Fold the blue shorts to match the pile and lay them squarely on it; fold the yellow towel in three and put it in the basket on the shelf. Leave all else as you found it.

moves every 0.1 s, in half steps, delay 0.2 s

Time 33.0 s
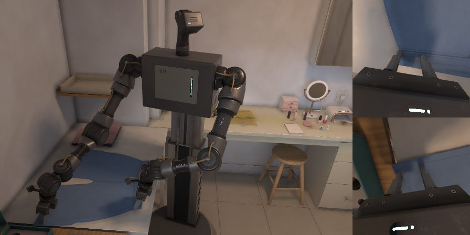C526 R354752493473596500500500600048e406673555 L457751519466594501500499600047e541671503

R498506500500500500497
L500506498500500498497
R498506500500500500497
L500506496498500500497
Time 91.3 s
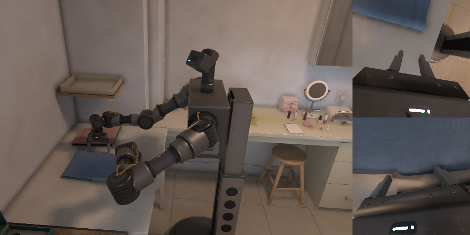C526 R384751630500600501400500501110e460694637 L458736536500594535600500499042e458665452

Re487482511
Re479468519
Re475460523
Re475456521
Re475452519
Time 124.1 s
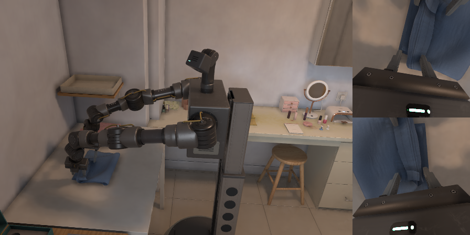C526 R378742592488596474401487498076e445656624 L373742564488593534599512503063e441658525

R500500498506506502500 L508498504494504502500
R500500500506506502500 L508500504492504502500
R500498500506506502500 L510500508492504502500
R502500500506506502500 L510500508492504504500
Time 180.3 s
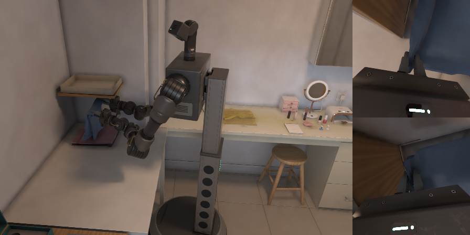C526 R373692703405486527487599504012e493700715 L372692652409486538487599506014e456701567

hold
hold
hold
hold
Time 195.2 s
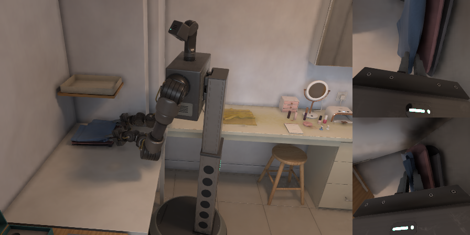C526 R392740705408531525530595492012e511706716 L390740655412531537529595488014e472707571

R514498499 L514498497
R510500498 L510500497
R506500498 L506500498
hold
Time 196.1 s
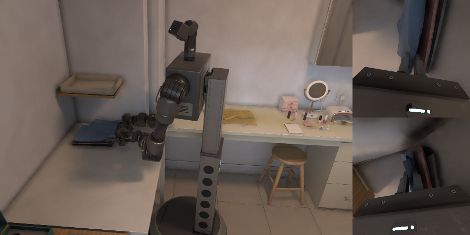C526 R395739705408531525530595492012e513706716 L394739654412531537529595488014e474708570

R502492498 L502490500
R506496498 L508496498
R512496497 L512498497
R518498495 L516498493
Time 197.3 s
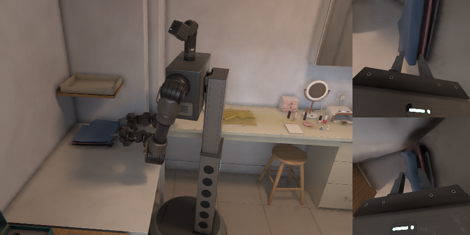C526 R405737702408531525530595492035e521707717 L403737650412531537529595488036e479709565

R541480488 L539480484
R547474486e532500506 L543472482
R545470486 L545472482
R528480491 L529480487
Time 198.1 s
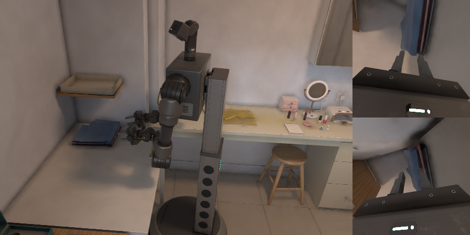C526 R417731699408531525530595492035e531707718 L414731646412531537529595488036e486711560

B498500500
R500500498 B491500500
B481500500
B470500499
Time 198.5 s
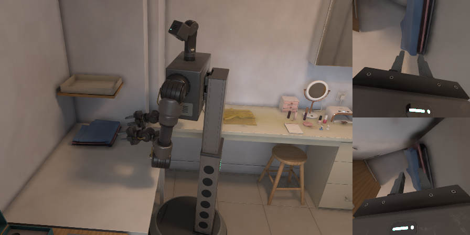C526 R418731699408531525530595492035e532707718 L415731645412531536529595488036e487711559

B461500499
B452500498
B445500499
L502498500 B439500499
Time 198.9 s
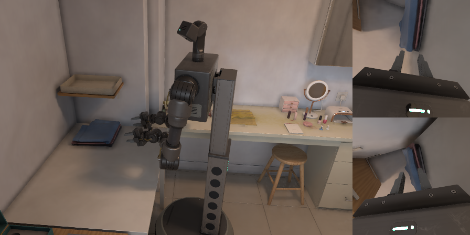C526 R433731695408531525530595492035e547707714 L431731642412531536529595488036e503711556

B435500499
B432500499
B430500499
B431500500
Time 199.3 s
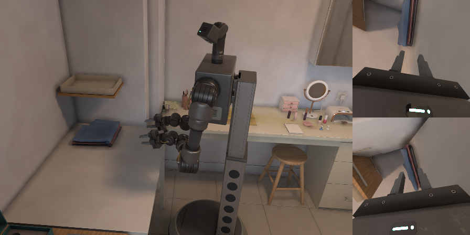C526 R460731689408531525530595492035e574707708 L458731636412531537529595488036e529711550

B432500500
B436500500
B441500500
B448500500
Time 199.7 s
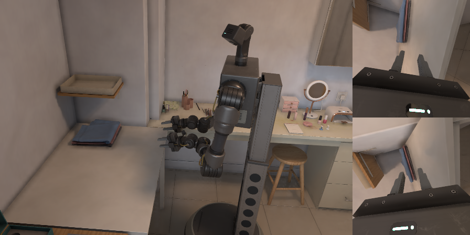C526 R488731682408531525530595492035e602707701 L486731629412531537529595488036e557711543

B455500500
B464500500
B473500500
B483500500
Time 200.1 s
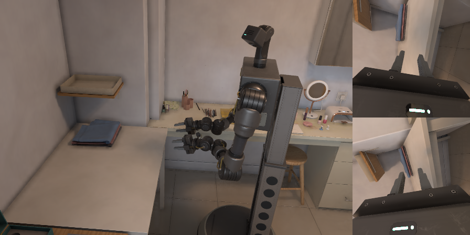C526 R508731677408531525530595492035e621707696 L505731624412531537529595488036e576711538

hold
B499500496
B500500489
B500500480
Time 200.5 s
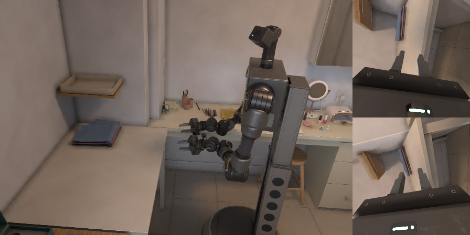C526 R512731677408531526530595492035e626707695 L510731624413531537529595488036e580711537

B500500472
R504498502 B500500464
L500500502 B500500456
B500500448
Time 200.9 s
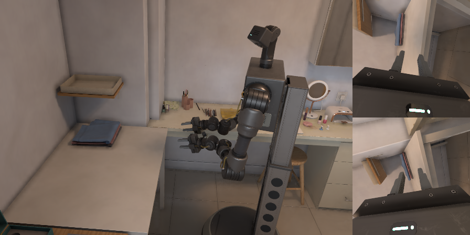C526 R519731686411531533529595489035e634707695 L512731633416531544528595486036e576711541

L500500502 B500500442
B500500436
B500500430
R502500500 B500500425
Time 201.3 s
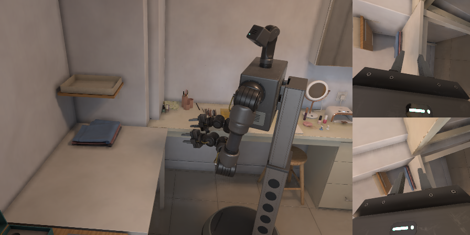C526 R535731703418531547527595484035e650707693 L519731652424531557525595481036e567711551

B500500423
L502500500 B500500419
L502500500 B500500416
B500500415
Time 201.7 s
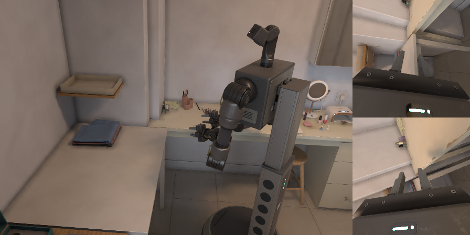C526 R561731721430531565523595479035e671707685 L534731675439531573520595476036e558711565

B500500416
B499500416
B499500416
B500500418
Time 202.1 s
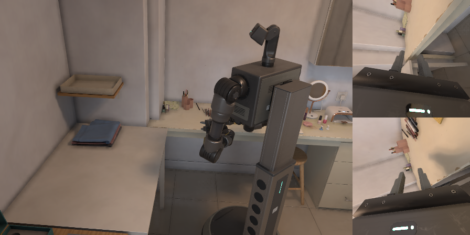C526 R594731733449531580517595474035e691707671 L556731695459531586514595472036e552711583

B500500423
B500500427
B500500431
B500500436
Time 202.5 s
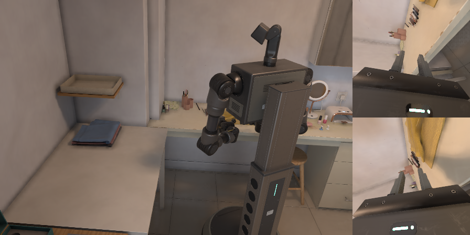C526 R626731737469531590510595471035e707707654 L581731709480531593507595469036e551711601

B500500442
B500500449
L498500500 B500500456
B500500464
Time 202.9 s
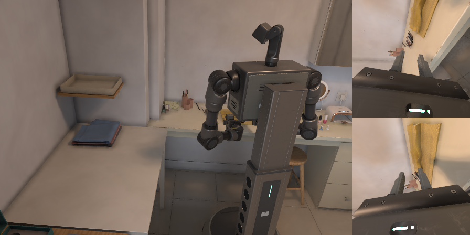C526 R651731735485531594505595469035e716707639 L601731715497531595501595469036e553711614

R498500500 B500500472
B500500481
R498498502 L498500500 B500500488
R498498502 B502500495
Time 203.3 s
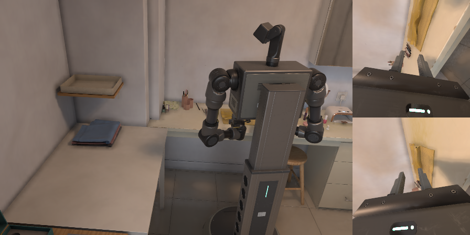C526 R663731732493531595502595469035e719707632 L612731717505531595499595469036e554711621

L498500500 B510500497
B523500495
B537500491
R500506508 B548500487
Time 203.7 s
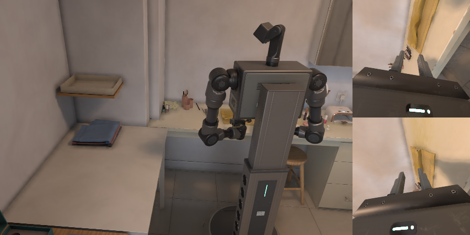C526 R664730735495531595502595469035e719707635 L613730720507531595498595469036e554711626

B556499484
B561499483
B564499483
B562499484
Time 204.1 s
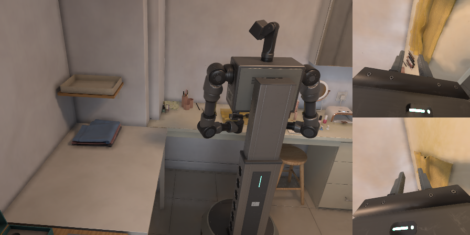C526 R668731757499531595500595469035e718707653 L617731745511531594497595469036e554711652

B557499484
B549499487
B539500490
B525500494
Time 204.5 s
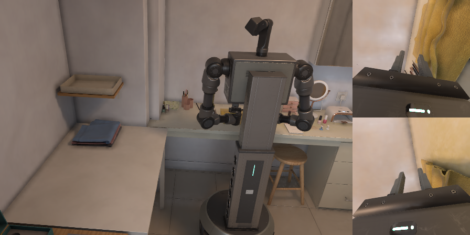C526 R674731780503531595499595469035e719707673 L622731770515532594495595469036e555711680

B512500497
hold
hold
hold
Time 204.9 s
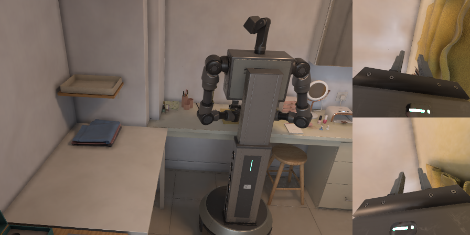C526 R676731786504531595499595469035e719707679 L623731777516531594495595469036e555711688

hold
hold
hold
hold
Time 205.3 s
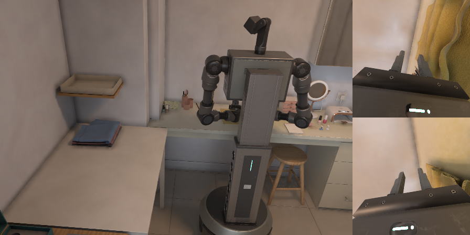C526 R676731786504531595498595469035e719707679 L623731777516531594495595469036e555711687

R498496498496496492522 L498498498496500498522
R498496500493490484500 L498496496494502496500
R498494500491488480500 L496496496492502494500
R498496500489488477500 L496496496490502494500
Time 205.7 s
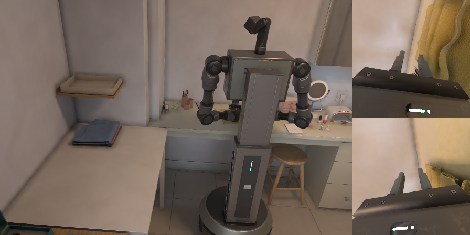C526 R675730786503533594505594467050e720706680 L623730776517533593496594467045e554711687

R496494498489486477500 L496496496490502494500
R496494498491484478500 L498494494490502494500
R496494500491484478500 L498494494490502494500
R496494500489484475500 L498496496490502494500
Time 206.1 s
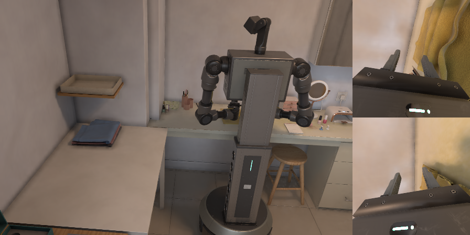C526 R675729785500539592523590462057e724705682 L622730775520538590500592461058e552711687

R496492500489484475500 L496496496490502494500
R496492498491482476500 L494494496490502494500
R496492500491482478500e525486523 L494494494490502494500
R496494498489480477500e527484525 L496494494490502494500
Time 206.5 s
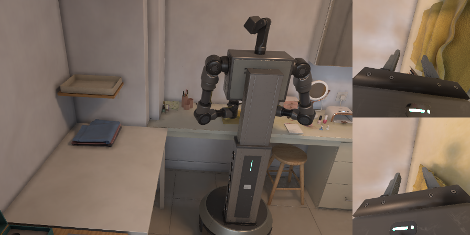C526 R674728785497546589542581460057e727703685 L621729774523543587503589455058e549710688

R496494498489480475500 L498496494488502493500
R496494498491480476500 L496494494488502493500
R496492498491478476500 L494494494488502491500
R494492498489478475500 L494494494488502491500
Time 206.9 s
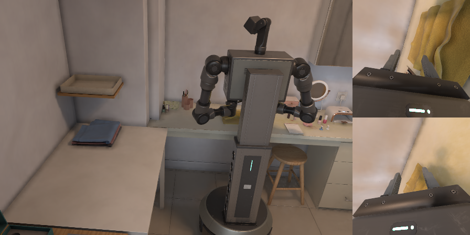C526 R673727785493553585560570461057e732701689 L621728773527549583507585448058e547710688

R494494498489476475500 L496496494488504491500
R494494498491476476500 L496496494488504493500
R494494496491474478500e536468532 L496496494488504493500
R492494496491474478500 L496494494486504491500
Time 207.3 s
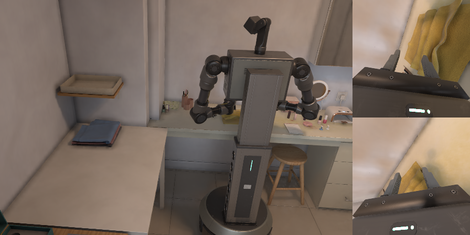C526 R672725784490560579577555469057e737696694 L620727771531554578510580441058e542709690

R494492496491474478500 L494496494486504491500
R492492494489472477500 L494496492486504493500
R492494494489472477500 L494496492486504493500
R492496492489470477500 L495494490486504493500
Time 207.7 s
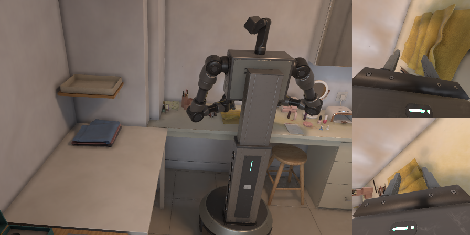C526 R671724784486567573590540481057e743690700 L619726770536559572513573433058e536707692

R491498490489470479500 L495496490484506493500
R493498490489470479500 L495496490484506493500
R491500488489470479500 L495498490484506493500e462478530
R491502488489468479500 L493500488482506493500e468478532
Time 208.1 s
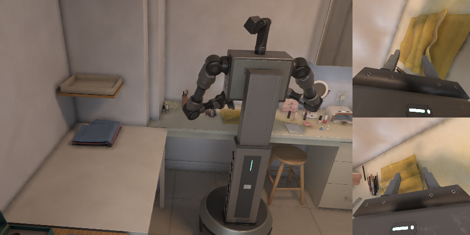C526 R669722782482574565597525498057e742688708 L618725768541564565514566426058e529704696

R491504486489468479500 L493502486482506495500
R491506482487468481500e491464564 L491504486482506497500
R489506477487468481500e499458564 L493506486482506499500
R491508478489468483500e503450556 L491508486480506499500
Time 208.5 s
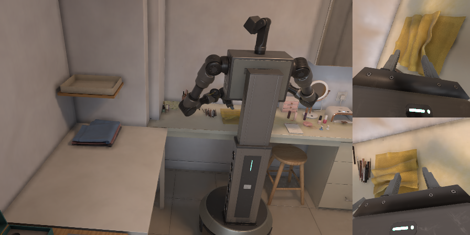C526 R667723779480580556598511519057e739683719 L616725766545570555513556418058e524700702

R489510475489466483500e504456548 L491512486480506501500e503480552
R491512476489468483500e500460542 L491514486480506503500e506480550
R489512473489468485500e498464538 L493512488480506503500e508480550
R489514473491466488500e500466532 L493512488482506505500
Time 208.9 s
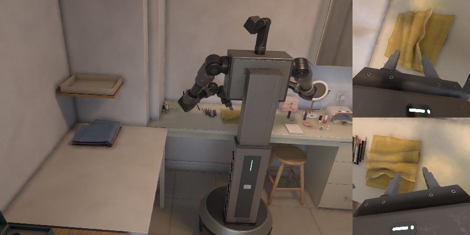C526 R665725774478587545592502540057e739675729 L614727763547577544510545411058e524697711

R489514473493466488500e501468528 L493512488484506505500
R491514476493468488500e499470526 L495514488484506507500e502474546
R491514476493468490500e497470524 L495514488484504507500e502470546
R491516474493466490500e499472524 L493514490486504507500e502470544
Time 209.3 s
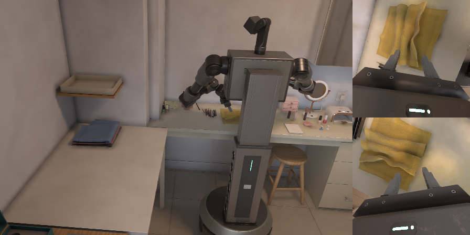C526 R663727769477591535580497560057e739668736 L613729760546583533505535406058e524692720

R493516476492466492500e497474522 L493514490486504507500e504476538
R491516476494468492500e497476520 L492514492486504507500e506476536
R493516476494468494500e495478518 L494512492486502507500e508476534
R493516476494468494500e493486514 L494512492488502509500e508476532
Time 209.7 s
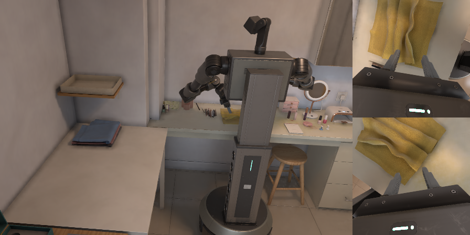C526 R662731764476594525563495577057e738663740 L611732758542588523501525403058e525687728

R493514476494468494500 L497514490488502509500e510478531
R491514478496470496500 L497514490488502507500e511480529
R493516478496470498500 L494512492488502507500e511482527
R493516478494470498500 L494512494488502507500e511482527
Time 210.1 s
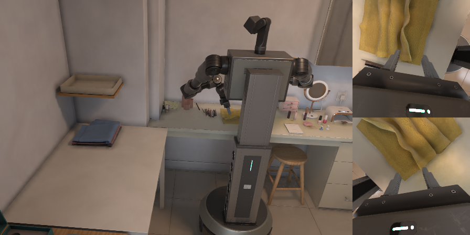C526 R660734759476596517544495590057e737661742 L610735756537592515499516401058e527683734

R493514480496472498500 L496512492488502507500e513480525
R493514480496472498500 L494512492490500509500e513482523
R495514480496472498500 L494510494490500509500e513482523
R495514480496472500500 L496512492490500507500e511484521
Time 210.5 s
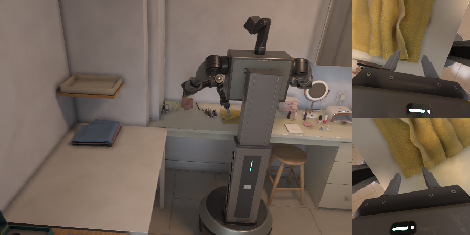C526 R659737755475596509525498597057e736663742 L609738755532595507497508400058e529679739

R495514480498474500500 L496512494490502507500e511484521
R495512482498476500500 L496510494492502508500e509486518
R497508488498484500500 Le505490512
L498502498498500502500
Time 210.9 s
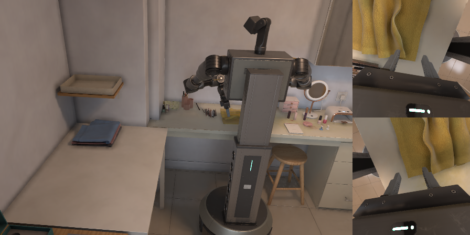C526 R658740751474597502506500600057e735664742 L608740754526596500496501400058e531676743

hold
hold
hold
R500504502500500500495 L502514492500500500495e498498500
R500508502 L505528484e496498500
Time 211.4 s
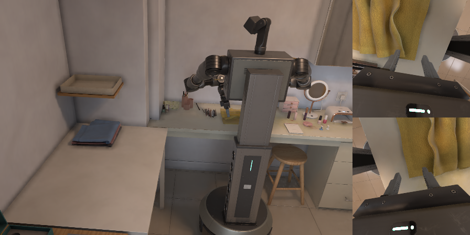C526 R658740750474597501503500600057e735664742 L608740754526597499496500400058e532675744

R498512502 L505536480e496496502
R498516504 L505534482e496498500
R498518506 L503532488e498504496
R498520504 L502530492e498512490
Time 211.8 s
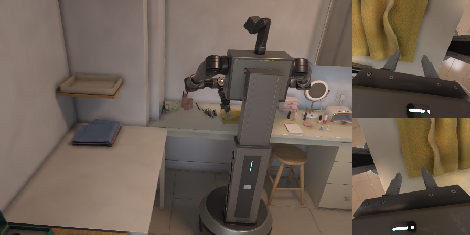C526 R657743751474597501503500600052e734665741 L609747750526597499496500400058e531675744

R498522504 L500530496e499514488
R498524504 L500530498
R500524506 L500524502
R500524506 L500516504
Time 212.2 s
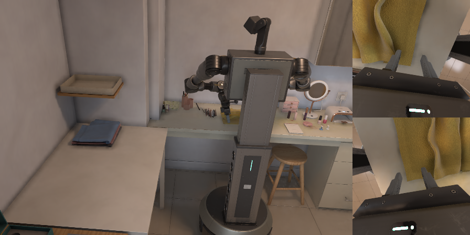C526 R657747752474597500503500600052e733667740 L609753749526597499496500400053e531677742

R498522506 L502508508
R498522504 L502504510
R498520504 L501502514
R498518502 L501500516
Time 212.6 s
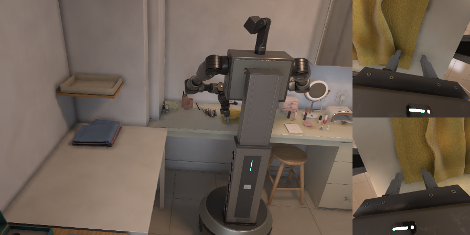C526 R657752753474597500503500600052e732670739 L609755751526597499496500400053e532678742

R498514502 L501500518
R498510502 L501500518
R500506502 L501500514
hold
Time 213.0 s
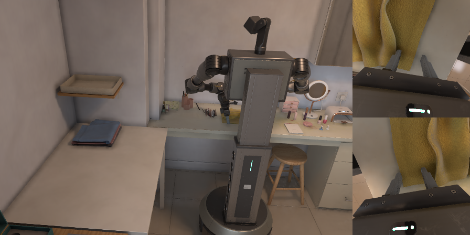C526 R656755754474597501503500600052e731671739 L610755754526597499496500400053e533677743

hold
hold
L500502498502500500500
R498502500 L500504500504500500500
R498504500 L500504500506500498500
